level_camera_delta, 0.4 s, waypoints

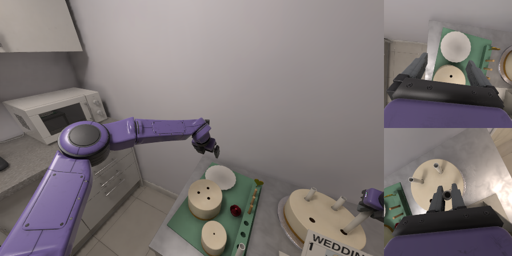R 594 473 261, 34 87 36, 73 0 -69, 20. L 77 446 535, 25 87 43, 87 0 -49, 94. Base. Camera 720, 0 50 86, 100 0 0

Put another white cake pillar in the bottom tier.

R500517502500500500480 L500500500 B500500500
